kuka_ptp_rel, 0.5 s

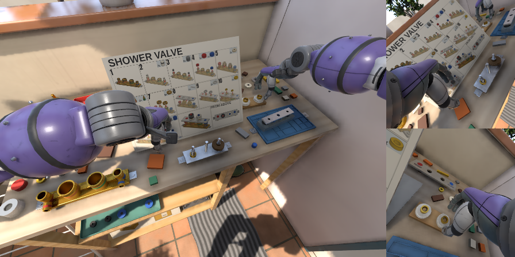R joints 115 37 -109 51 101 -34 0, 707 -285 61, -1 0 -100, 97 23 0, 50, tips 15 15 124, 24 79 126, 6 80 125, -10 40 66. L joints 81 44 -64 136 33 -95 69, 433 87 113, -1 0 -100, -99 13 1, 52, tips 15 -13 124, 24 -80 125, 6 -80 125, -10 -41 66. Torso joints 395. Base. Head 0 52. Camera 173 0 488, 62 0 -78, 0 -100 0

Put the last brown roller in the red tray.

R: PTP_REL {A1 -0.01, A2 -0.02, A3 0.03, A4 -0.07, A5 0.06, A6 -0.02, A7 -0.08}
R: GRIP(49.9)
L: PTP_REL {A1 4.08, A2 -22.11, A3 -6.40, A4 -15.83, A5 -5.82, A6 -4.03, A7 1.82}
